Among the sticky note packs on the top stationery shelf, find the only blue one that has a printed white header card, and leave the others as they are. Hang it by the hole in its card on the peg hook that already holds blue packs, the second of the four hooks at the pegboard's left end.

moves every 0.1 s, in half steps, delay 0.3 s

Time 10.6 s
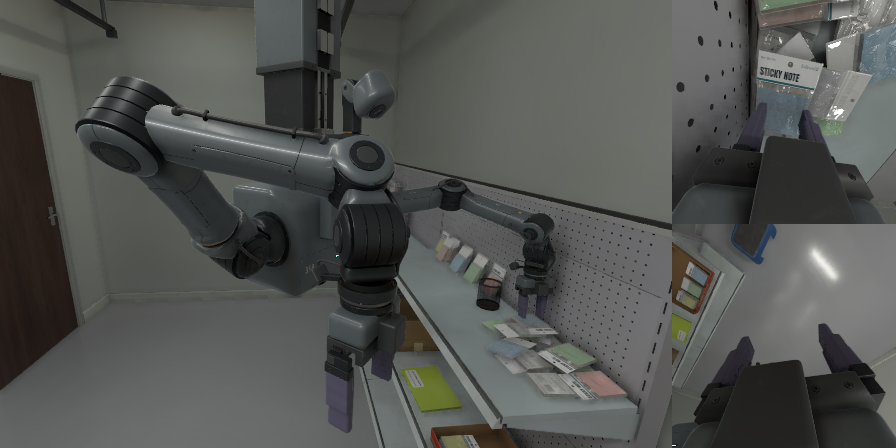C514 R512584345500600500444500417094e439501362 L661638498501600494400501493054e602547544

L502500500
hold
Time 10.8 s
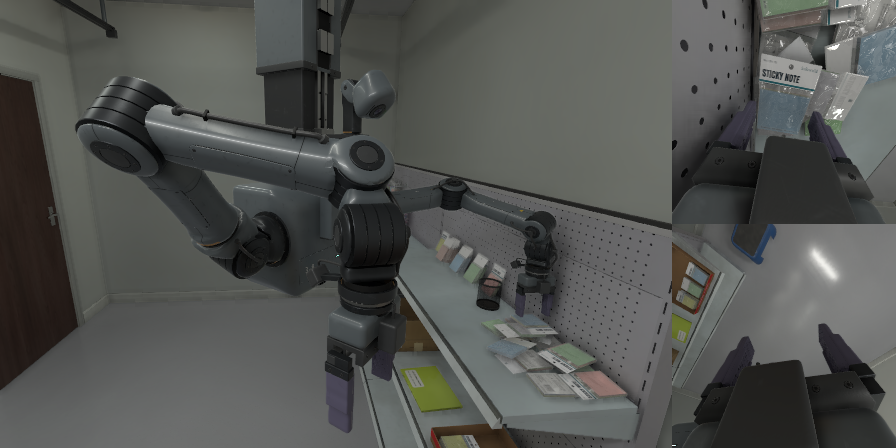C514 R512584345500600500444500417094e439501362 L661637497501600494400501493083e602546543

L500502500
L500510500
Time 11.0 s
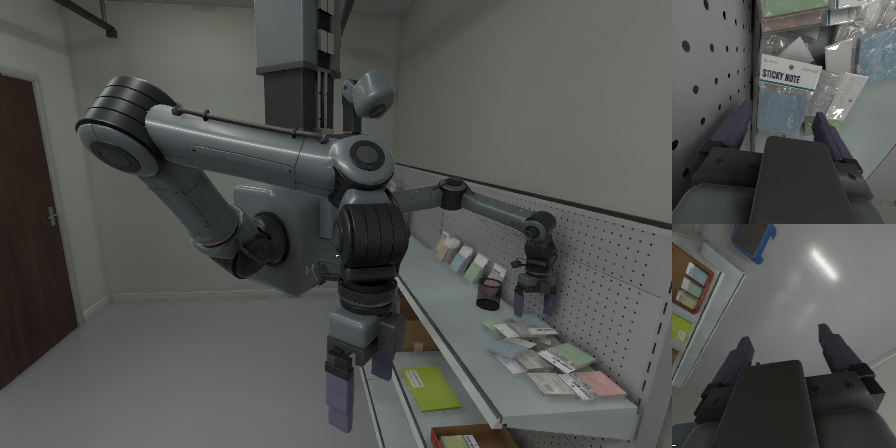C514 R512584345500600500444500417094e439501362 L661636497501600494400501493087e602546543

L500518500500502500500
L500526500
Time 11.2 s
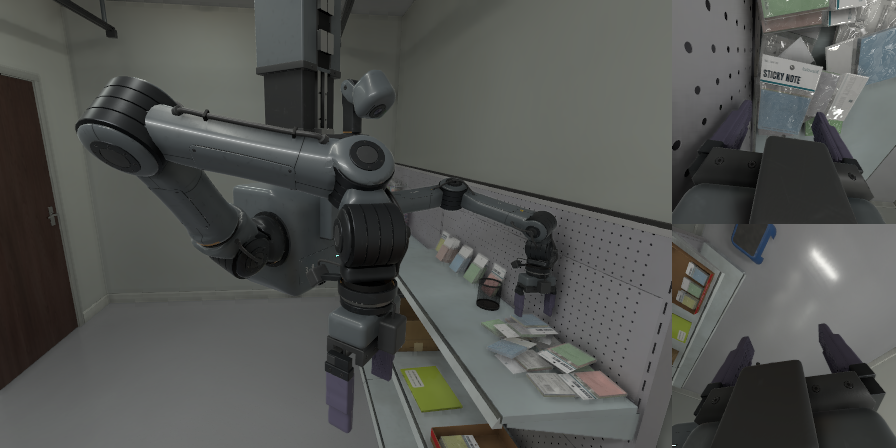C514 R512584345500600500444500417094e439501362 L661637497501600494400501493087e602546543

L500528500
L500526498
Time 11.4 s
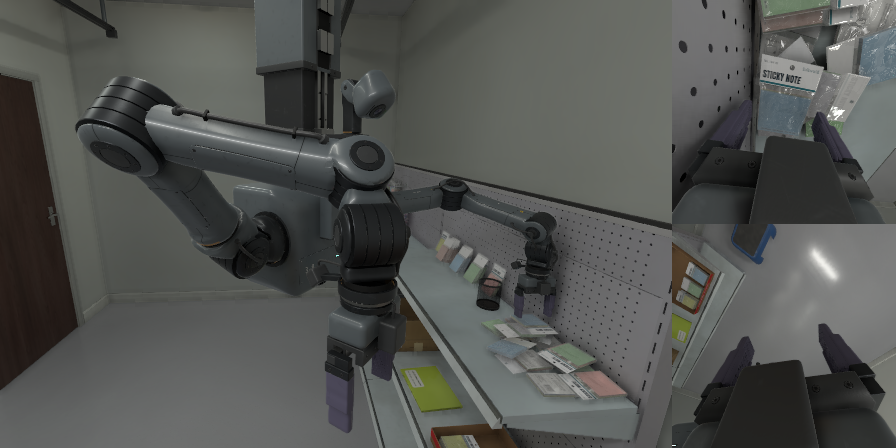C514 R512584345500600500444500417094e439501362 L661638497501600494400501493087e602547543

L500520498
L500510498
